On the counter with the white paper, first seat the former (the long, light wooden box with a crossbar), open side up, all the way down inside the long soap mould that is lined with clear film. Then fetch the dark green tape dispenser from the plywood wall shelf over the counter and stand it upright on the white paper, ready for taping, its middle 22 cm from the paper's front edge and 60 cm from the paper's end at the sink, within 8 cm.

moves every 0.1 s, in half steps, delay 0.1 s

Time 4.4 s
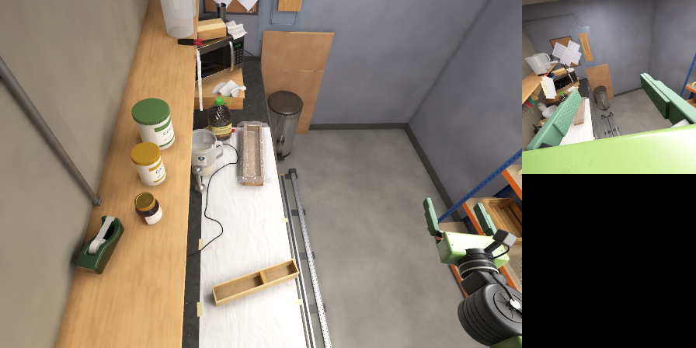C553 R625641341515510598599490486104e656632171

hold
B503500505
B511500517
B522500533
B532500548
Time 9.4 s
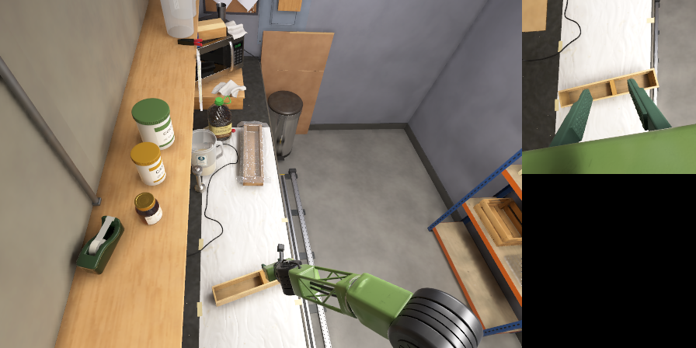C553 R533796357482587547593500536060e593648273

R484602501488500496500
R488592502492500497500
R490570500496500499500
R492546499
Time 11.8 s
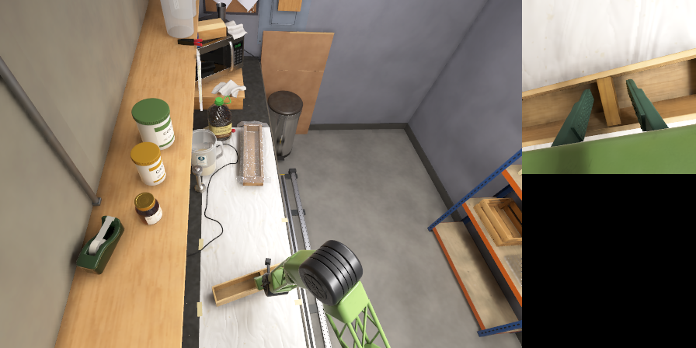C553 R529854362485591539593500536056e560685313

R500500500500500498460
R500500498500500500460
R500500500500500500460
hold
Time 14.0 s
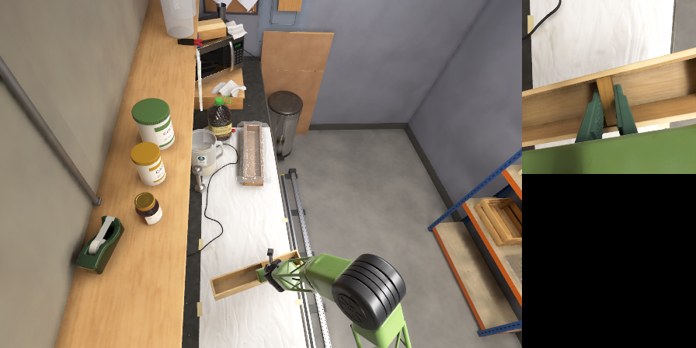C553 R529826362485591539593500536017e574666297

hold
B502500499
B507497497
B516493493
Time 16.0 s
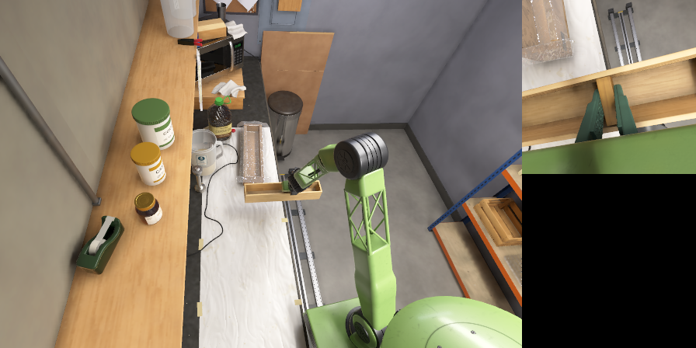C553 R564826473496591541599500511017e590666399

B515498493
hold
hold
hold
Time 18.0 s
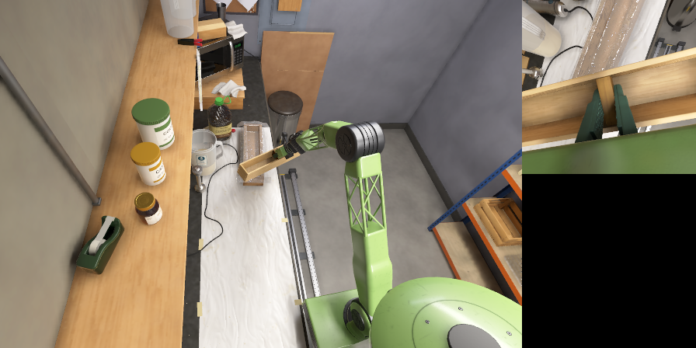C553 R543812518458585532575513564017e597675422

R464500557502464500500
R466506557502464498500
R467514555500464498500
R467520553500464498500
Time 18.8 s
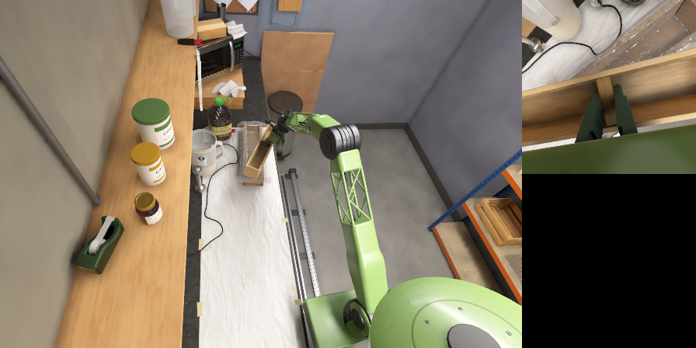C553 R527817542451587507529509595017e590701445

R470530558504466490500
R467532564506470491500
R467534567509476493500
R471528556509486497500
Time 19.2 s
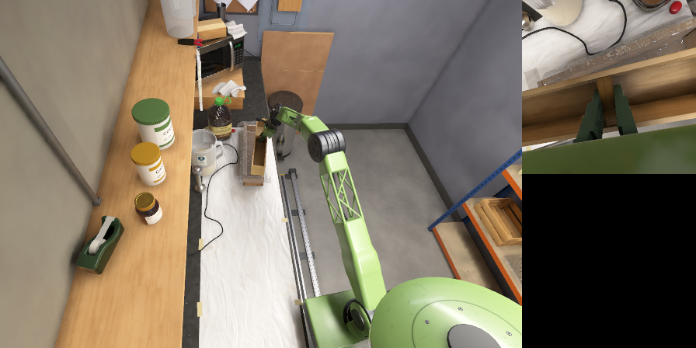C553 R520824555457590497504505600017e584722457

R477520541506494501500
R489508520
R495502505
hold
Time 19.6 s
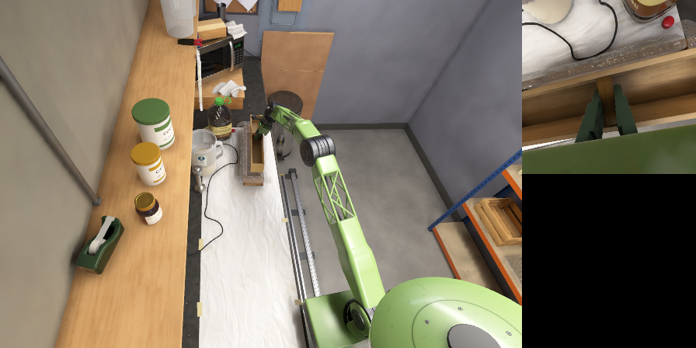C553 R515830564459591498497500600017e580736463

hold
hold
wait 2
R500496498
hold
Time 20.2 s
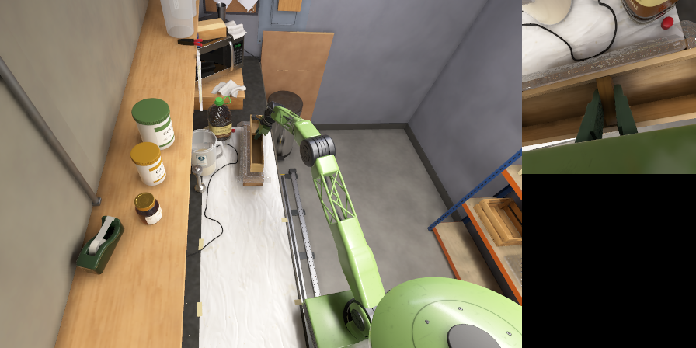C553 R515829564458591499497500600017e580735462

hold
hold
R488510496500500498500
R479522492
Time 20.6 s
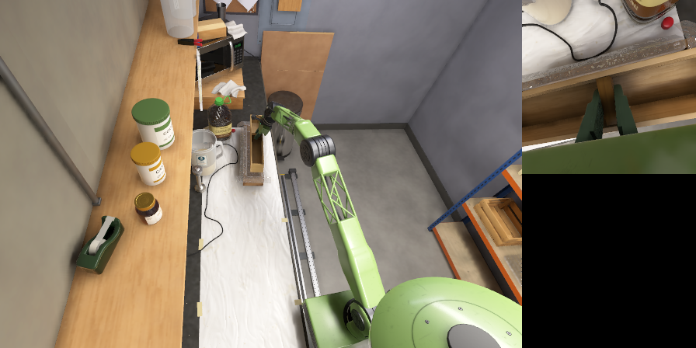C553 R515829564458591499497500600017e580735462

R479526494
R492522499
R500520498
R500524498
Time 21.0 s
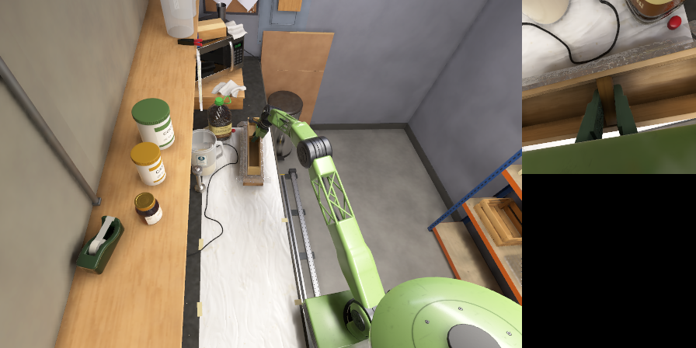C553 R512835563459591499497500600017e577738462

R500528500
R500532500
R502538500
R502540498
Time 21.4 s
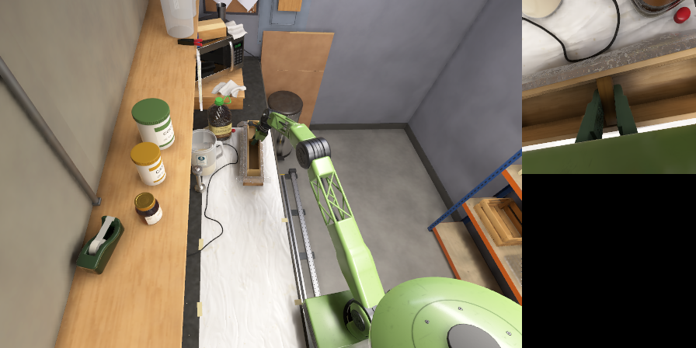C553 R511842563459591499497500600017e577741464

R500540498
R500534500
R500526500
R502518500
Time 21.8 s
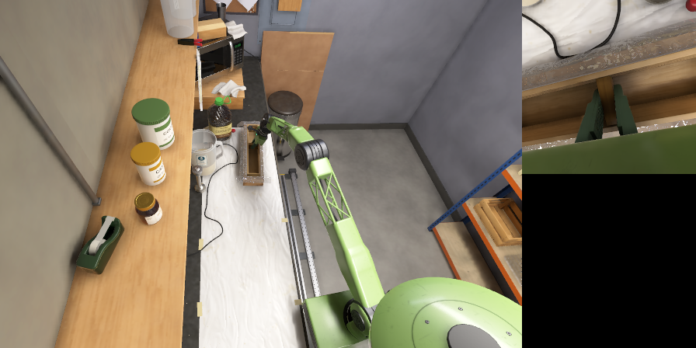C553 R511850563459591499497500600017e576745465

R502510500
R500510500
hold
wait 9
R500512498500500500523
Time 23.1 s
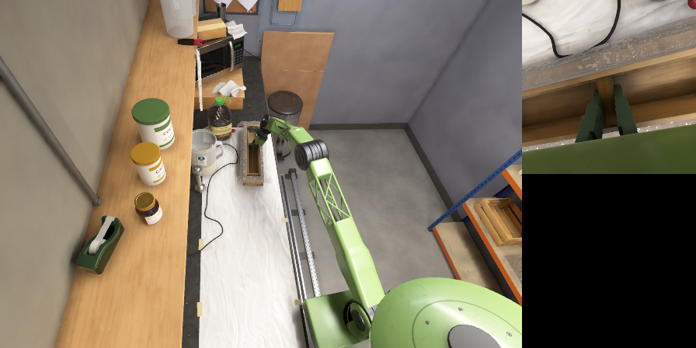C553 R512851563459591499497500600017e576747466

hold
hold
hold
hold
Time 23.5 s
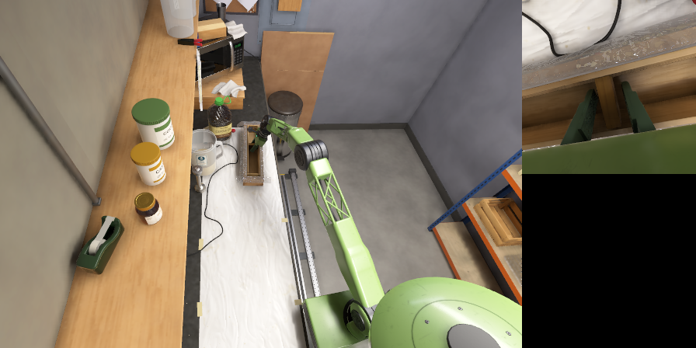C553 R512852563459591499497500600041e576747466

hold
R500486502
R500460502
R500430498
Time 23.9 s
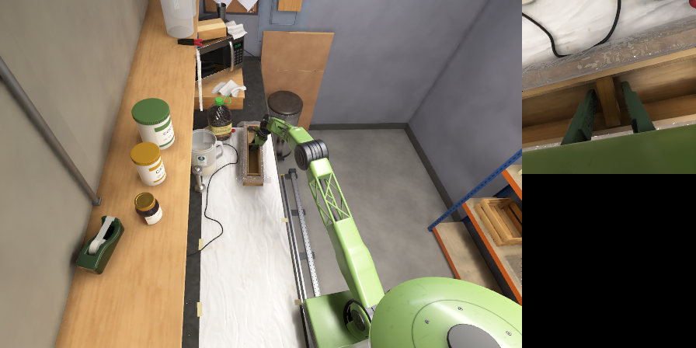C553 R512850563459591499497500600041e576747466

R503408492
R507398483
R511394471
R513398460500498500503
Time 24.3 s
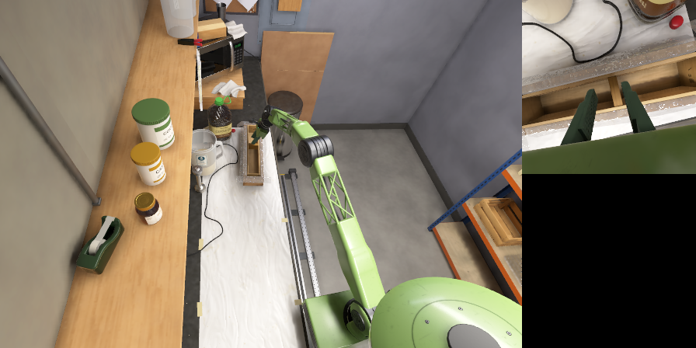C553 R513830561459591499497500600041e578735461

R517408446500496500500
R523416435498494500506
R528422426498492500500
R529428422500492498504
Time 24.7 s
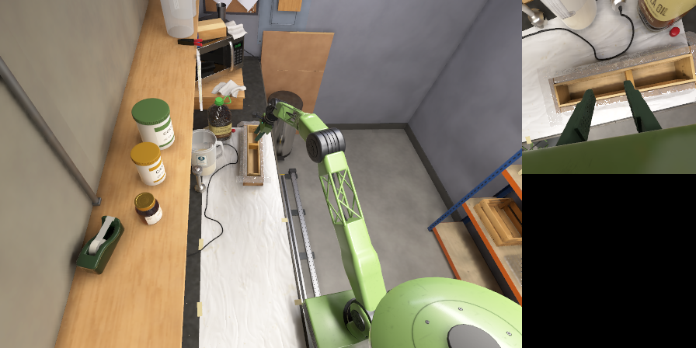C553 R517810548459591498494500600048e582714451

R529432420500492498500
R530432418498492500505
R532432418498492500500
R530432416498492500504
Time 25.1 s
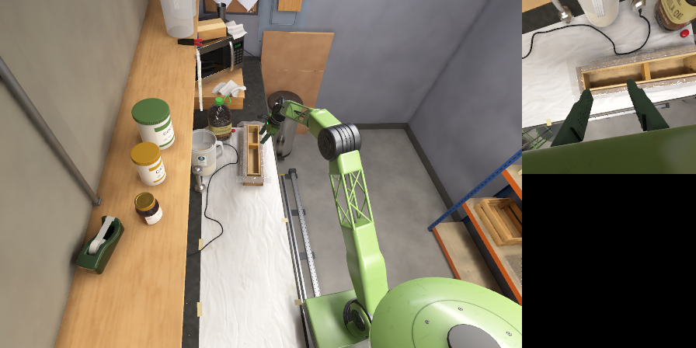C553 R524795531459591496488499599057e587693437

R528432415498492500500
R530432418498490500504
R532432418498490500500
R530432418498492500504
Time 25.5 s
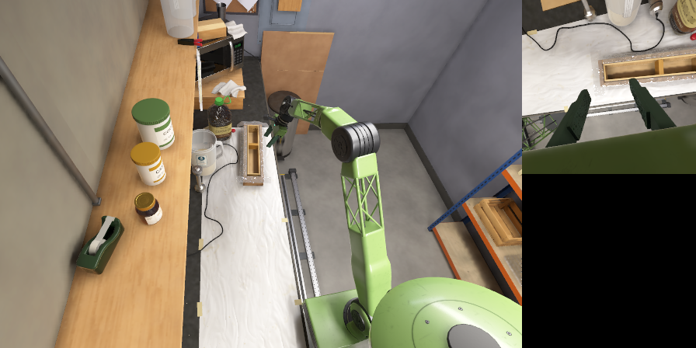C553 R530780512459591493482499598065e594676421

R529432420498492500500
R530432418500492500504
R530432418500492500500
R530430418498492500505
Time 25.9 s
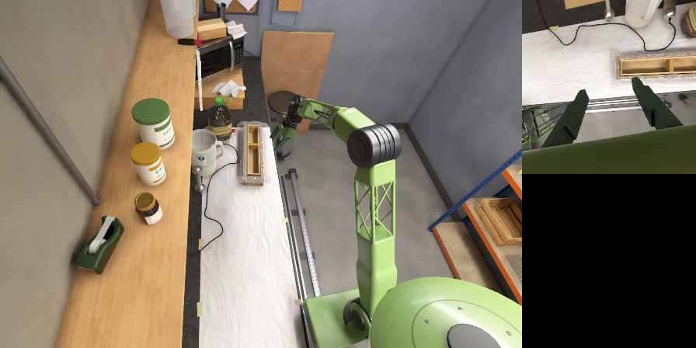C553 R537765494459591491477499597074e600662404

R529432420498492500500
R530432418498492500500
R530432416498492500500
R529432420498492498500
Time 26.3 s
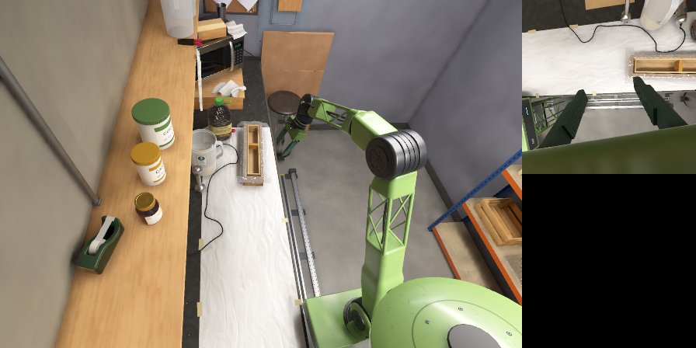C553 R543750476460591489471499596079e607650386

R529432420498490498500
R530432418500490500500
R530432418500492500500
R530430418498492500500
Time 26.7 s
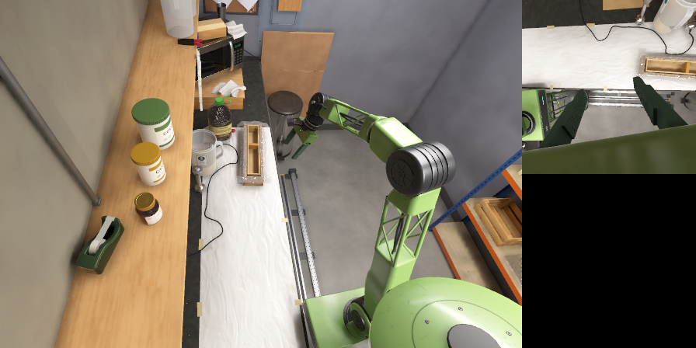C553 R550736458461591486465499594079e614642368

R529432420498492500500
R531432420498492500500
R530432418498494500500
R527434421500494500500
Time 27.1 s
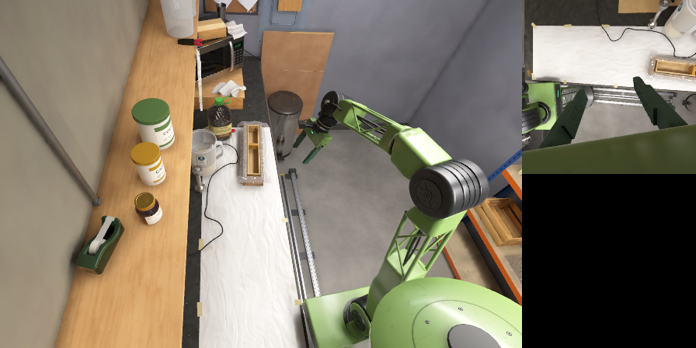C553 R557721440462591484460500592079e622636349

R527436425
R525446437498498500500
R518460452
R509478473
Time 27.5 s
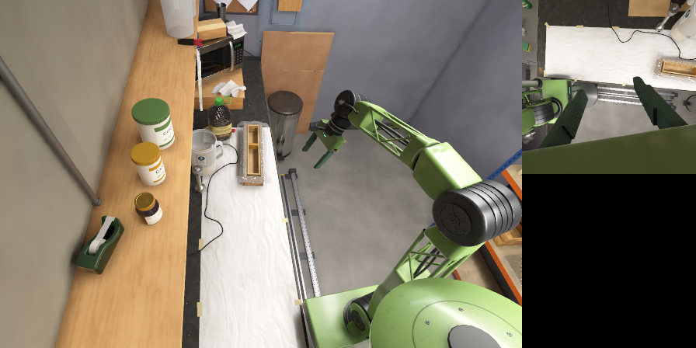C553 R563708425462591483458500591079e629633331

R504490488
R500498498
hold
hold
